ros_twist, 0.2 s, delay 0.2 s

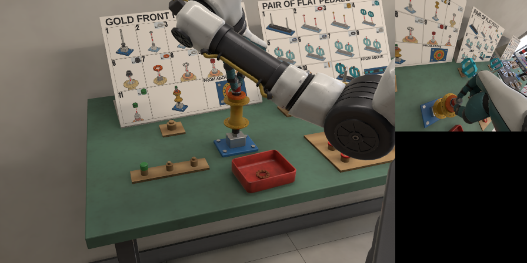R 456 -430 162, 0 0 -100, -8 -100 0, 5, tips 14 33 124, 16 60 125, 7 45 63, -10 43 56, -22 41 51. Base. Camera 164 245 458, 44 -75 -50, -87 -49 -4

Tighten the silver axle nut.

twist: {linear: {x: 0.004, y: -0.004, z: 0.000}, angular: {x: 0.00, y: 0.00, z: 2.03}}
gripper: {position: 0.013}
thumb: {thumb_x: 0.001, thumb_y: -0.026, thumb_z: 0.001}
index: {index_x: -0.003, index_y: 0.029, index_z: 0.001}
middle: {middle_x: 0.000, middle_y: 0.000, middle_z: 0.000}
ring: {ring_x: 0.000, ring_y: 0.000, ring_z: 0.000}
little: {little_x: 0.000, little_y: 0.000, little_z: 0.000}
cmd_vel: {linear: {x: 0.000, y: 0.000}, angular: {z: 0.00}}
